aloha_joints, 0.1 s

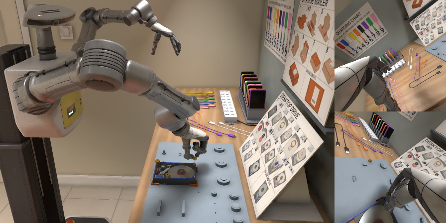R joints 106 58 -120 104 -106 21 -131, 603 -124 65, 2 2 -100, 83 56 3, 0, tips 18 40 123, 19 63 124, 7 49 68, -11 46 60. L joints 61 120 -36 137 100 -65 47, 451 418 336, 0 0 -100, -100 0 0, 104, tips 9 10 133, 25 -112 135, 6 -113 135, -11 -113 131. Torso joints 643. Base. Camera 604 -1133 662, -9 92 -38, 100 9 -2
[1.060, 2.086, -0.621, 2.388, 1.745, -1.129, 0.825, 1.00, 0.009, 0.010, 0.133, 0.025, -0.112, 0.135, 0.006, -0.113, 0.135, -0.011, -0.113, 0.131, 1.858, 1.009, -2.087, 1.822, -1.853, 0.368, -2.286, 0.00, 0.018, 0.040, 0.123, 0.019, 0.063, 0.124, 0.007, 0.049, 0.068, -0.011, 0.046, 0.060, 0.643, 0.000, 0.000, 0.000]

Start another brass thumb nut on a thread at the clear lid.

[1.059, 2.087, -0.623, 2.391, 1.741, -1.126, 0.827, 1.00, 0.009, 0.010, 0.133, 0.025, -0.112, 0.135, 0.006, -0.113, 0.135, -0.011, -0.113, 0.131, 1.849, 1.013, -2.088, 1.819, -1.850, 0.366, -2.298, 0.00, 0.018, 0.046, 0.120, 0.020, 0.056, 0.121, 0.007, 0.049, 0.068, -0.011, 0.046, 0.060, 0.644, 0.000, 0.000, 0.000]
